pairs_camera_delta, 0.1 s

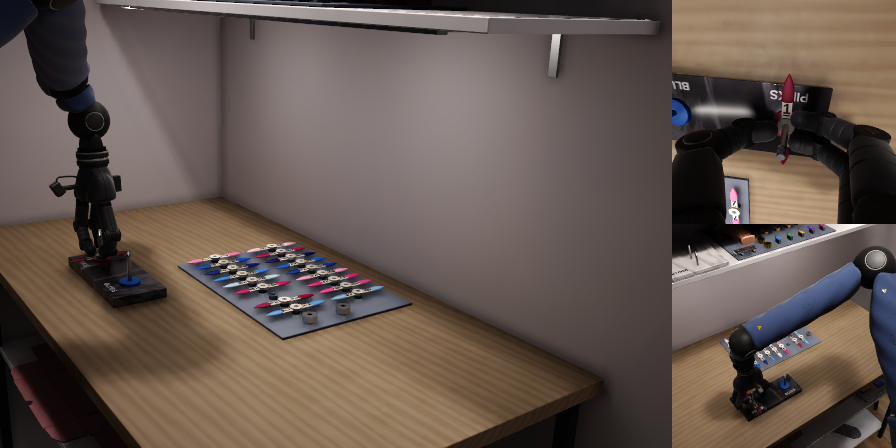R -462 60 1479, 2 98 22, -60 -16 78, 12, tips 0 -18 159, 15 16 160, -15 16 160. Base. Camera 534, 3 -96 -29

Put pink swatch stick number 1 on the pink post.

position x=+1 y=-25 z=-8 grip=+8 thumb thumb_x=+0 thumb_y=-3 thumb_z=+0 index index_x=+0 index_y=+4 index_z=+0 middle middle_x=+0 middle_y=+4 middle_z=+0 | base forward=+0 left=+0 turn_left=+0.0
